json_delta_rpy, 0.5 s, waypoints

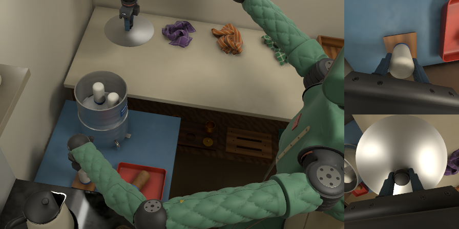R 940 -390 409, 0 0 -100, -4 -100 0, 35. L 939 215 94, 0 0 -100, -95 32 0, 49. Camera 478 941 1608, 10 -60 -80, -96 -26 8

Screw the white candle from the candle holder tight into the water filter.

{"right": {"position": {"x": -0.1, "y": -0.5, "z": 0.6}, "grip": 0.23}, "left": {"position": {"x": 8.0, "y": -42.9, "z": 184.2}, "rotation": {"roll": 0.2, "pitch": -0.1, "yaw": 14.2}, "grip": 0.36}}
